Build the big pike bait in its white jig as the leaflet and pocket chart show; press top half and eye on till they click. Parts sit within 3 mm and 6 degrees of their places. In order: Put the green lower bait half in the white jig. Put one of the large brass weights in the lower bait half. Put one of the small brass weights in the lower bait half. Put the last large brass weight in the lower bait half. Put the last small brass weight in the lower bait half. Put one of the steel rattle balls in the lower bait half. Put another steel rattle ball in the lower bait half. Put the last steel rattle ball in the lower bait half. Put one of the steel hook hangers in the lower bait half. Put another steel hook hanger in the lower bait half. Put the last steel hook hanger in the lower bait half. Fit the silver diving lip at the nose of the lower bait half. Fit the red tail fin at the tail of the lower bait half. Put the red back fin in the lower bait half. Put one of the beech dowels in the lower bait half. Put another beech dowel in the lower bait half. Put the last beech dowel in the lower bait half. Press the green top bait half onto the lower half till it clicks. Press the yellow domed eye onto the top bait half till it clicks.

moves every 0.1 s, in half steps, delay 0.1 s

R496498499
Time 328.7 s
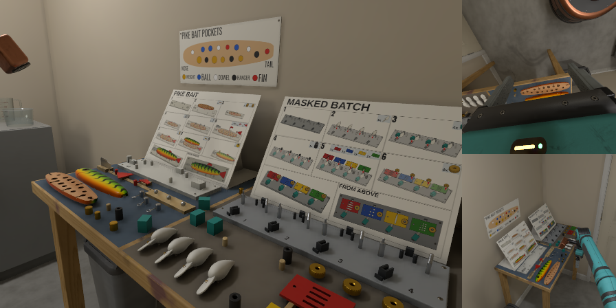C515 R355522385500600500422500563110

B499498501
B498494505
B495487510
B493479515
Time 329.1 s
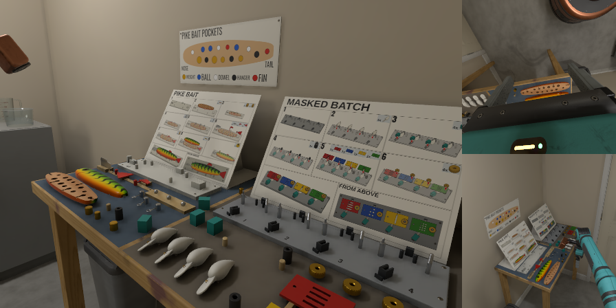C515 R356522385500600500421500561110

B490472520
B489466525
B486460530
B485453534
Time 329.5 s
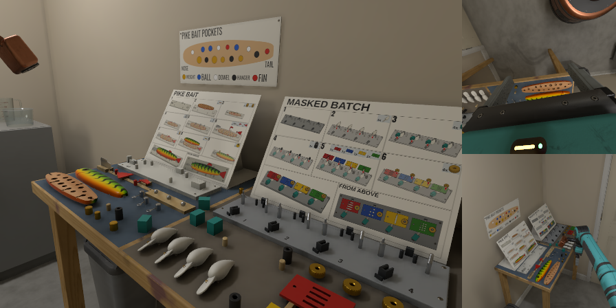C515 R364522383500600500417500556110

B483448538
B482443541
B480439545
R498496499 B479435548
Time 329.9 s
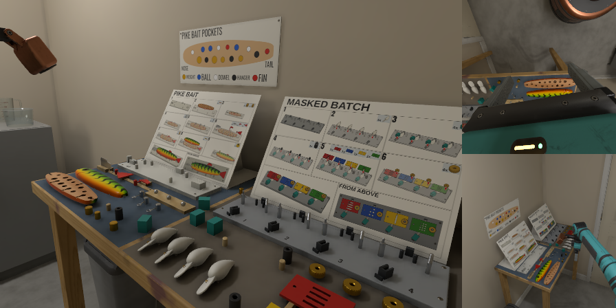C515 R377522381500600500411500546110

B478432550
B478429552
B477427553
B477426554
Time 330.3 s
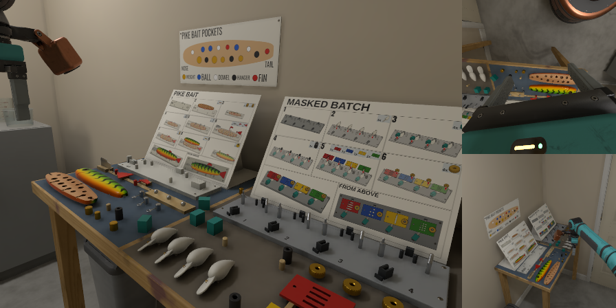C515 R392522382500600500406500535110

B477425554
B477425554
B477426554
B478429553
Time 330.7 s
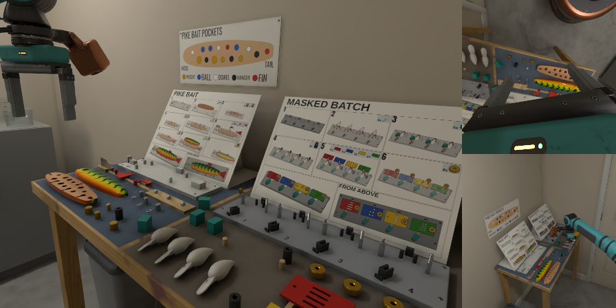C515 R410522385500600500402500520110

B479431551
B479434548
B480437545
B481442543
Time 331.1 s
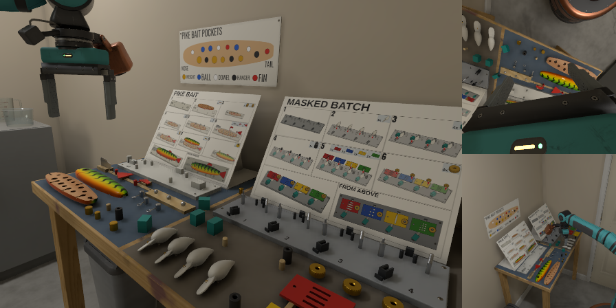C515 R426522390500600500400500506110

B483447539
B484452535
B486458531
B488464527
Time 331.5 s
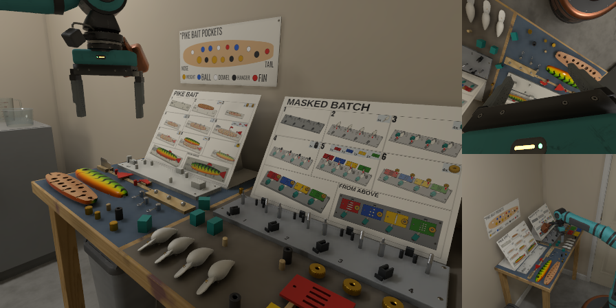C515 R439522396500600500400500494110

B490471522
B492477517
B494484512
B497491506
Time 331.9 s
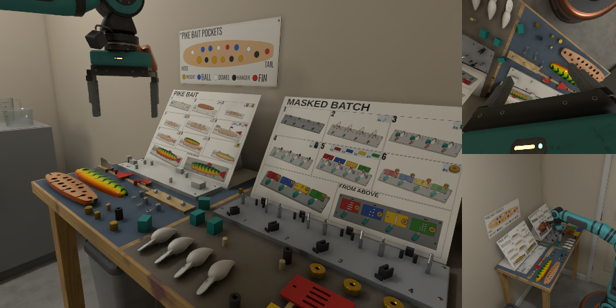C515 R443522399500600500401500489110

hold
hold
hold
hold
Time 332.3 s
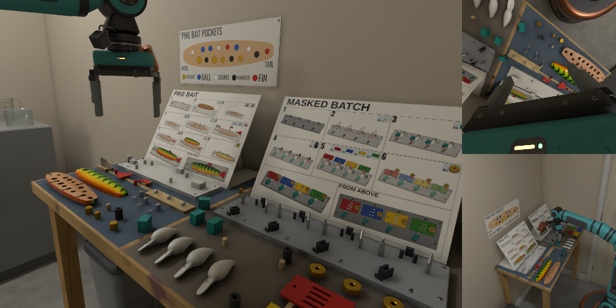C515 R444522399500600500401500489110

R491504502500510500460
R482510506500520500500
R470516511500532500500
R466520512500540500500
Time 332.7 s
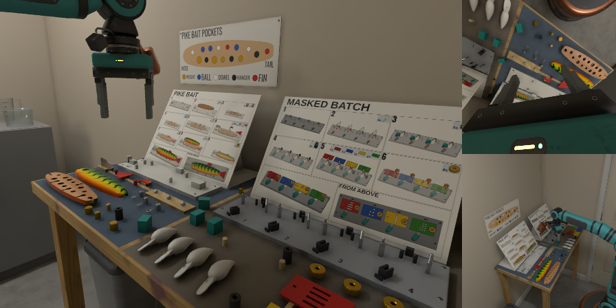C515 R442523400500600500400500498070

R463522513500544500500
R463524515500546500500
R462524517501546498500
R460524516502546499500
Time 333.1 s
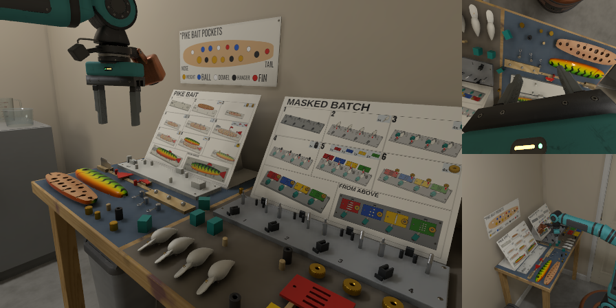C515 R436528403500600499403500526070

R460524516502546501500
R461524514502546501500
R463524515500546500500
R461524514500546500500
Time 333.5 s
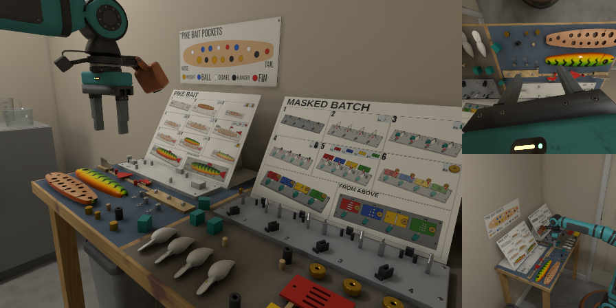C515 R429533407500600500415500552070

R461524514500546500500
R460526516500546500500
R462524517500546500500
R462524517500546500500
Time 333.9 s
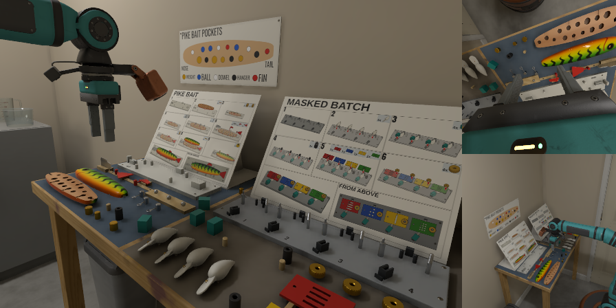C515 R422538410500600500433500574070

R463524515500546500500
R461524514502546499500
R461524514502546499500
R460524516500546500500
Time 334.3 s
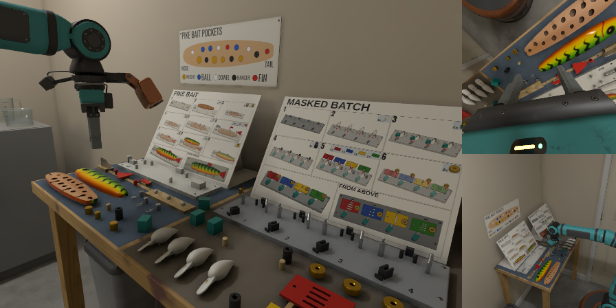C515 R416542413500600500457500590070

R462524517500546500500
R462526517500546500500
R461524514500546500500
R461524514500546500500
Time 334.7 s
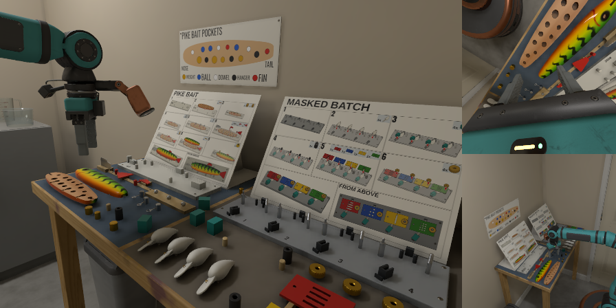C515 R410547416500600500485500599070

R462524517500546500500
R462524517502544501500
R463524515502544501500
R461524514502546501500
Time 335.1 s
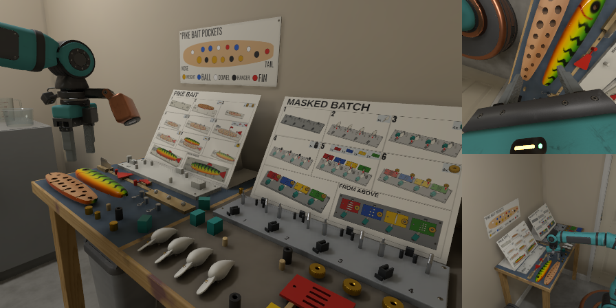C515 R404551419500600500509500600070

R461524514500546500500
R460524516500546500500
R465524515500546500500
R467522514500546500500
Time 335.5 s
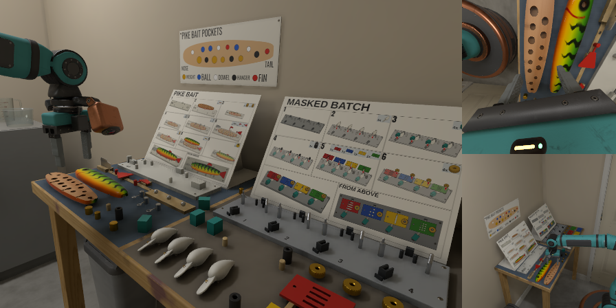C515 R397557422501600500540500591070

R472518511499546502500
R475518510499542502500
R470530513502530501500
R463542515
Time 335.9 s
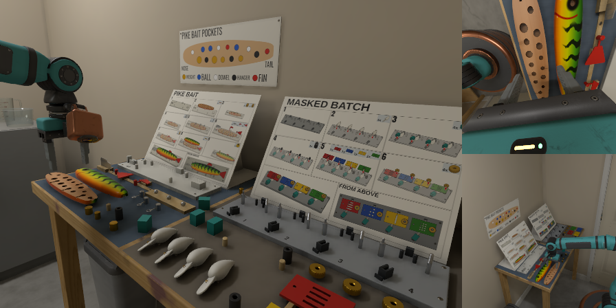C515 R392561425500600500563500578070

R465542513
R475530510
R489516503
R494508500
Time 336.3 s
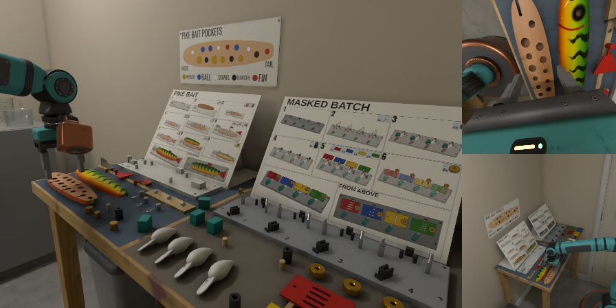C515 R387567427500600500564499577070

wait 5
R499496498
hold
hold
R499510498
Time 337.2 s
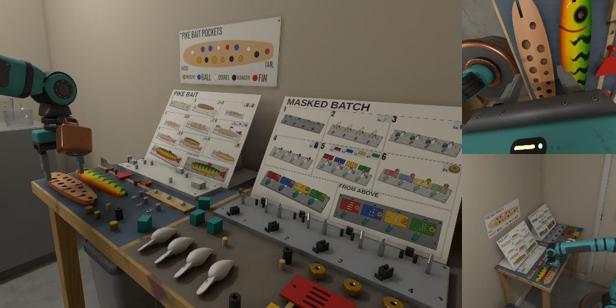C515 R387568427500600500564499577070

R499524496
R499532496
R499530496
R501520498
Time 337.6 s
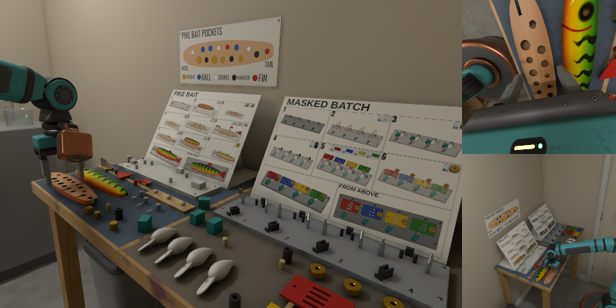C515 R387572427500600500564500577070

hold
hold
R499498498
R499498498500500500460
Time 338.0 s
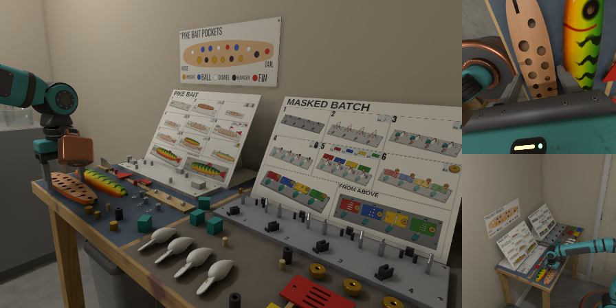C515 R387574427500600500564499577070

R499498498500500500460
R498498499500500500460
R498498499500500500490
R498498499500500500490
R499498498500500500490
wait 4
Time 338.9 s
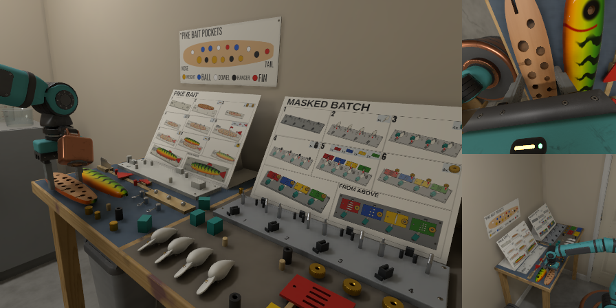C515 R387574427500600500564500577059

R501470498
R506442502
R533426517
R565434536
R596458553
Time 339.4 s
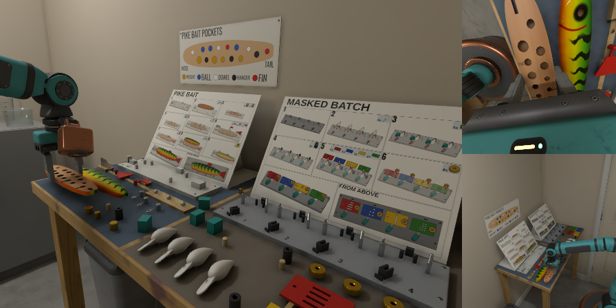C515 R390565428500600500564499577059

R612478561
R617492565
R619496565
R617496565
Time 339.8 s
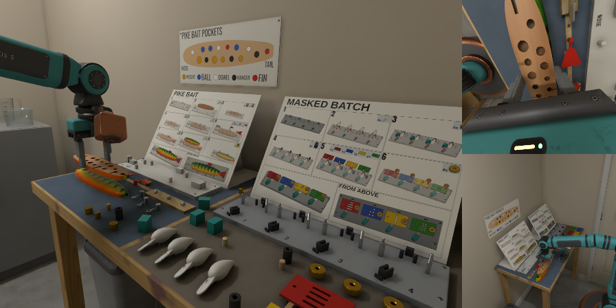C515 R407562438500600500564500577059

R618496563
R617496565
R614496562
R596500553
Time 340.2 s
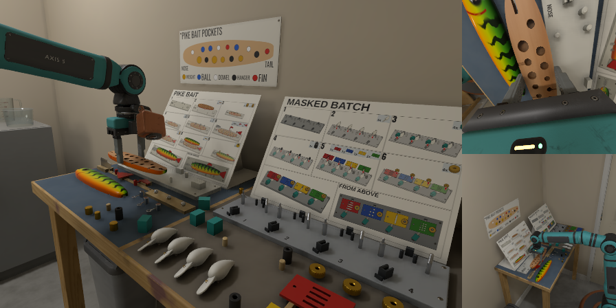C515 R428561449500600500564500577059

R573504538
R541512523
R522514512
R507516504
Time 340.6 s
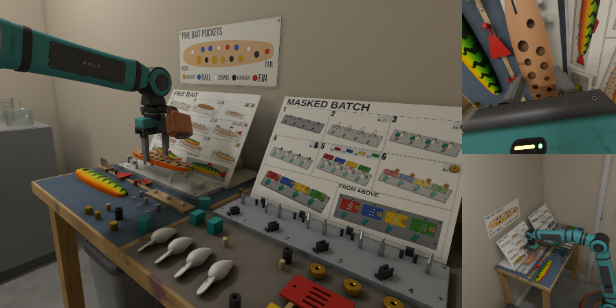C515 R443563458500600500564500577059

R502510499
R499506498
R499502498
hold
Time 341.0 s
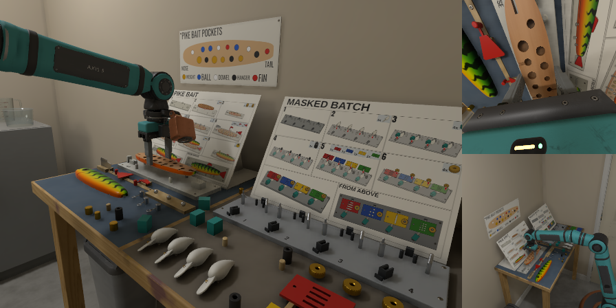C515 R444565458500600500564500577059

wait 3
R499498496
R502498494500502500500
R502502494
R501506496
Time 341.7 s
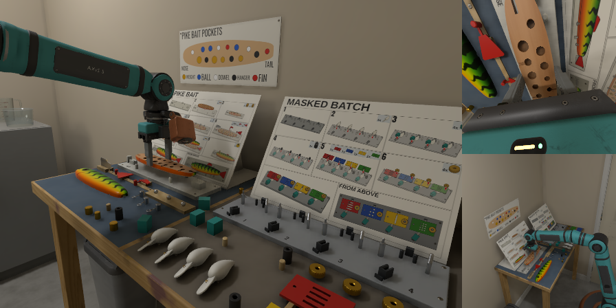C515 R444566458500600500564500577059

R499510498
R499510498
R499510498
R499510498
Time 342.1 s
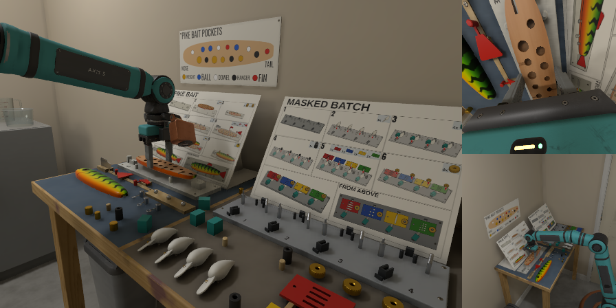C515 R444568458500600500564500576059

R498510499
R498510499
R498508499
hold
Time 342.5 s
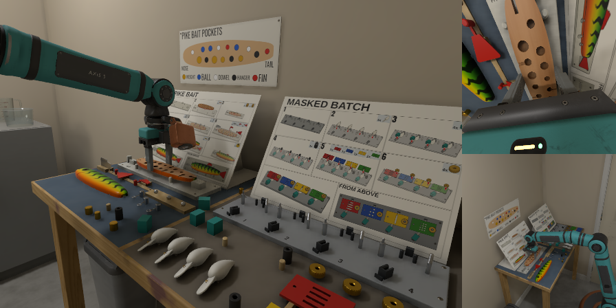C515 R444570458500600500564500576059

hold
hold
R499496498500500500510
R499498498500500500509
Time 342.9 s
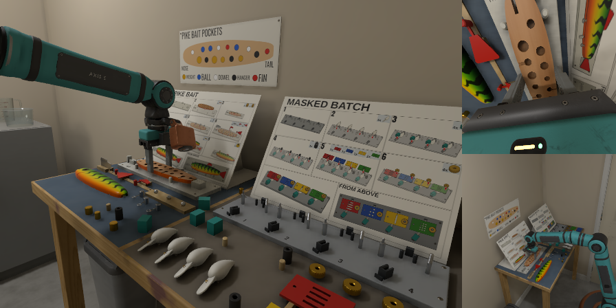C515 R444571458500600500564500576060

hold
hold
hold
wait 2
R497468495
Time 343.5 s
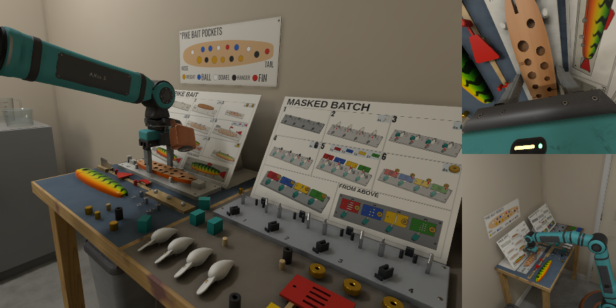C515 R444571458500600500564500576068

R493442486
R482440452
R468460413500500500460
R457484381500500500460
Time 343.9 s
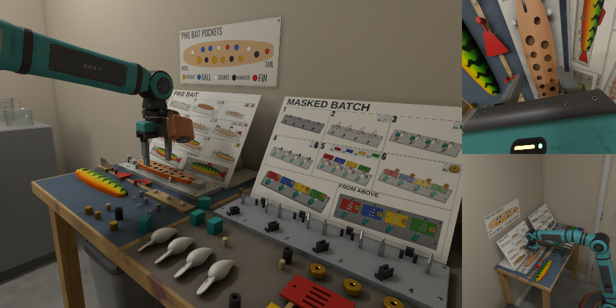C515 R442563451500600500564500576053

R452496369500500500474
R453502367
R452504369
R452502369
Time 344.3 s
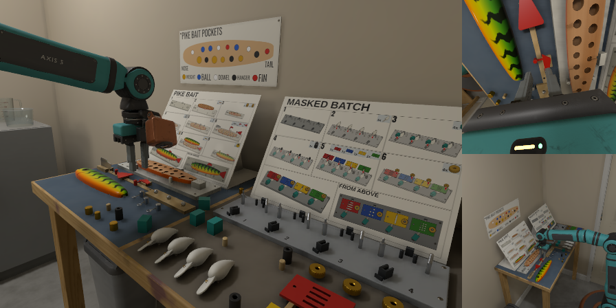C515 R434563431500600501564500576027

R453504367
R453504367
R454504372
R460510388
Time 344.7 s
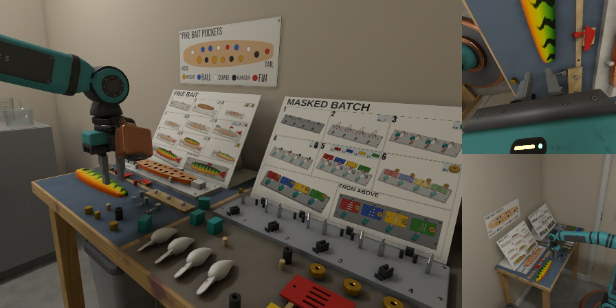C515 R425565405500600501564500576027

R467518408
R477522438
R485520463
R494512482
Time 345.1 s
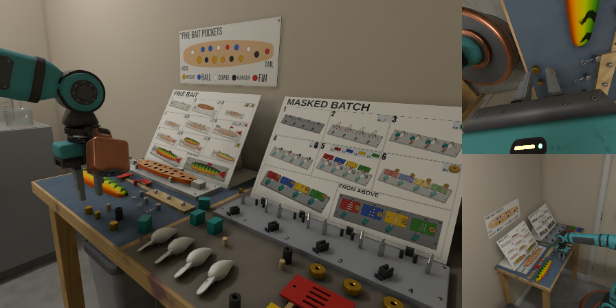C515 R421568393500600500564500576027

R498506491
R499502496
hold
hold
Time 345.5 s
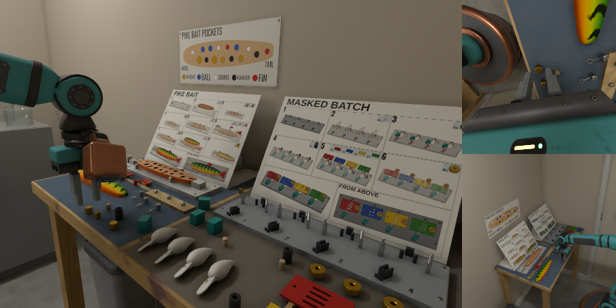C515 R420570392500600500564500576027

R499498498
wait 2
R499508498
R497516497
R496522499
R496518499
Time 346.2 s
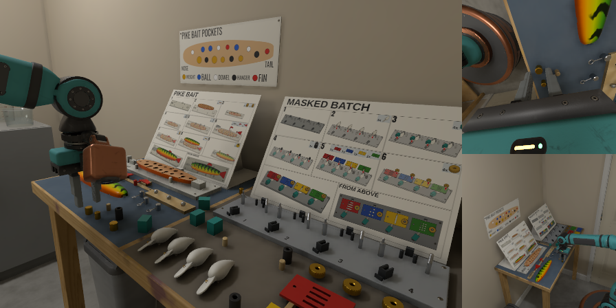C515 R420571392500600500564500576027

R498512499
R501506498
hold
hold
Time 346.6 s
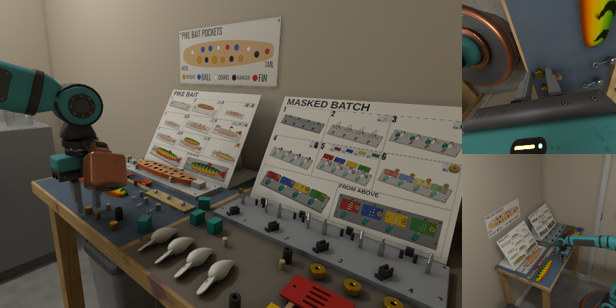C515 R420574392500600500564500576027

R499498498500498500473
hold
hold
hold
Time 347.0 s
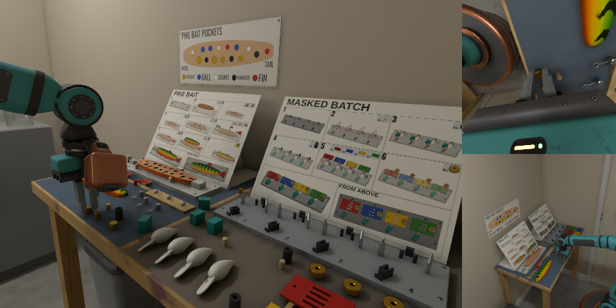C515 R420574392500600500564500577015

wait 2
R498470501
R499446510
R505434543
R510444577
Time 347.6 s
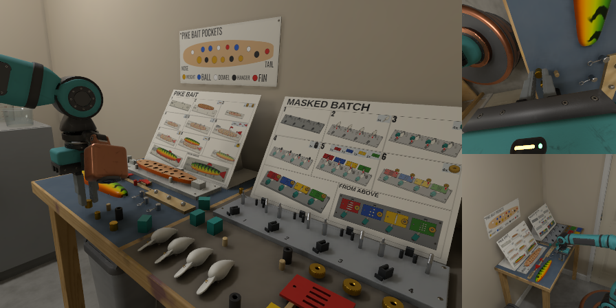C515 R420569393500600500564500577014

R516464610
R518480625
R517488629
R517490629
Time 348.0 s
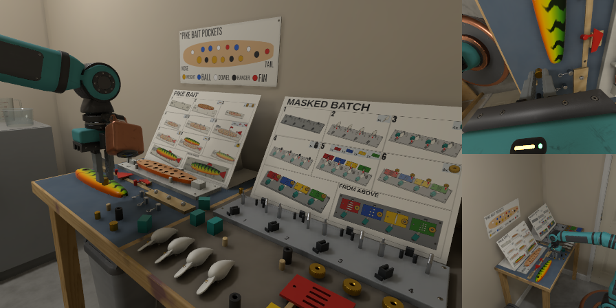C515 R424563415500600499564501577014

R517490629
R517490629
R517490629
R517490629
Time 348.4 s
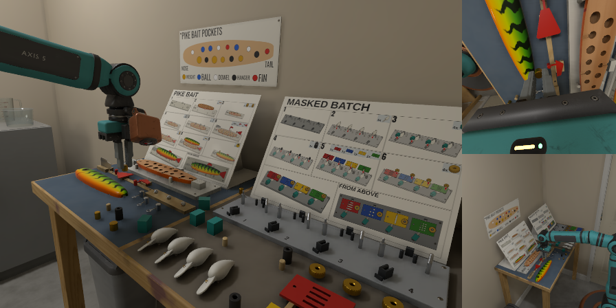C515 R427561438500600499564501577014

R518490625
R516492618
R514500595
R509512569
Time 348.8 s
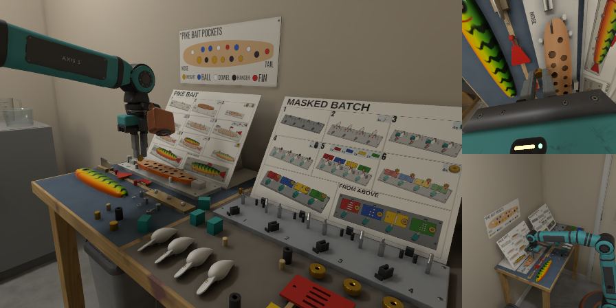C515 R431560459500600499564501577014

R505520536
R500520516
R499516504
R498510499
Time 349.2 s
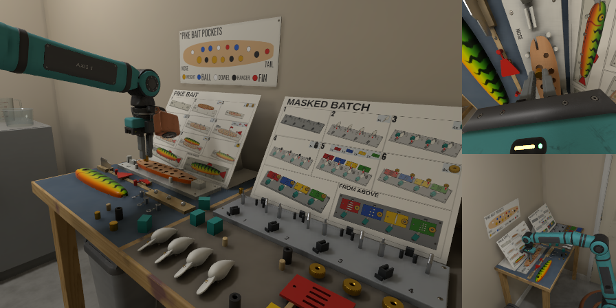C515 R431564464500600500564500577014

R499506498
hold
hold
hold
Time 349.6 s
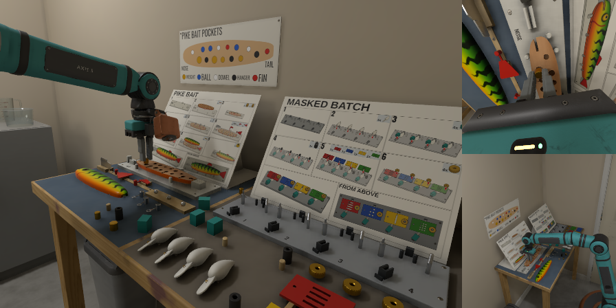C515 R431566464500600500564500577014

hold
R498498499
R500500500501502498500
R500504500
R499508498
R499510498
R499510498
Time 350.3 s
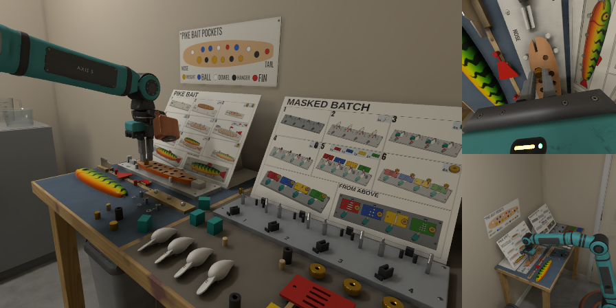C515 R431567464500600500564500576014

R499508498
R499506498
hold
hold
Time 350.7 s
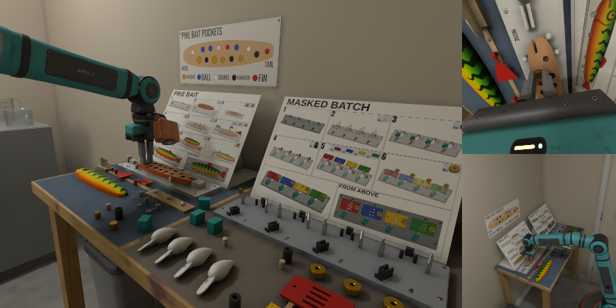C515 R431569464500600500564500576014

R498498499500500500510
R498498499500500500505
hold
R497496497
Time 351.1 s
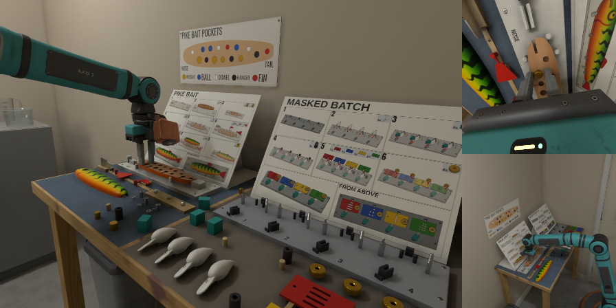C515 R431569465500600500564500576019

hold
hold
hold
R499470496
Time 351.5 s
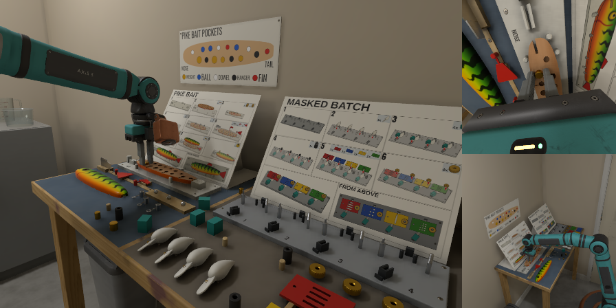C515 R431569464500600500564500576019

R499446487
R496442451
R495464412500500500504
R493488378
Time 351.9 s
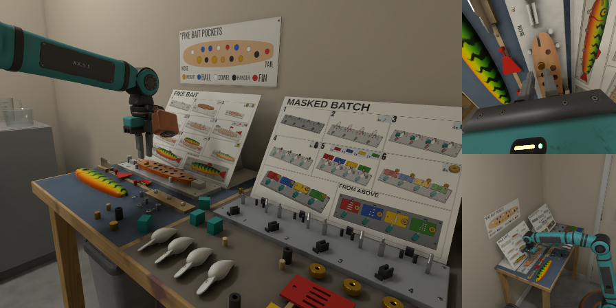C515 R431562460500600500564500576019

R494500366
R493504365
R493506365
R493506365
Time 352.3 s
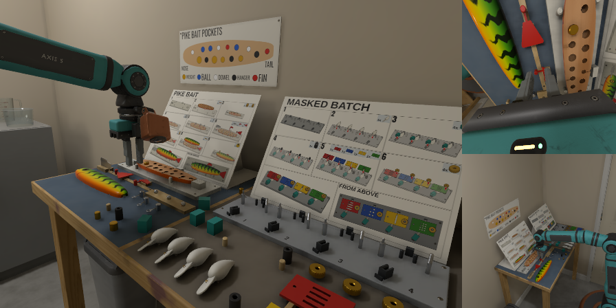C515 R430562438500600500564500576023

R493506364
R493506364
R493506364
R493506365
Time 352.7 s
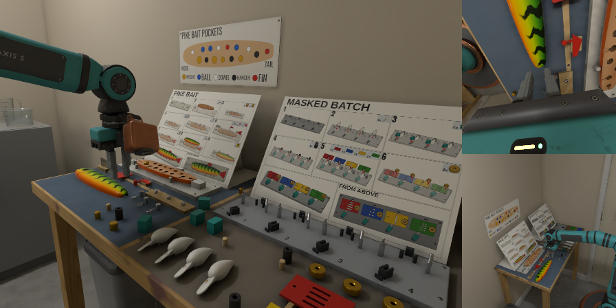C515 R429564414500600500564500576023

R493506370
R495514387
R495520410
R497524443
